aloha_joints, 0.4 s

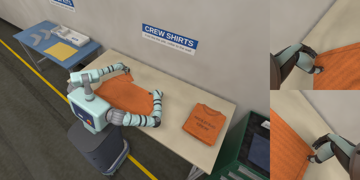R joints 46 54 -38 88 62 -72 58, 605 -299 32, 0 0 -100, 100 -1 0, 32, tips 13 17 104, 18 61 105, 3 61 105. L joints 67 30 -44 50 58 -65 48, 710 197 32, 0 0 -100, -100 1 0, 41, tips 13 -13 105, 18 -66 105, 4 -66 105. Torso joints 229. Base. Camera -291 -684 1317, 50 39 -77, 58 -81 -3
[1.173, 0.525, -0.772, 0.875, 1.019, -1.128, 0.843, 0.51, 0.013, -0.013, 0.105, 0.018, -0.066, 0.105, 0.004, -0.066, 0.105, 0.807, 0.936, -0.661, 1.529, 1.086, -1.248, 1.017, 0.40, 0.013, 0.017, 0.104, 0.018, 0.061, 0.105, 0.003, 0.061, 0.105, 0.229, 0.000, 0.000, 0.000]

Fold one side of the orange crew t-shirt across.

[1.160, 0.502, -0.780, 0.833, 0.992, -1.076, 0.823, 0.51, 0.012, -0.012, 0.104, 0.018, -0.066, 0.105, 0.003, -0.066, 0.105, 0.776, 0.923, -0.668, 1.520, 1.043, -1.208, 1.011, 0.39, 0.012, 0.016, 0.104, 0.018, 0.061, 0.105, 0.003, 0.061, 0.105, 0.229, 0.000, 0.000, 0.000]
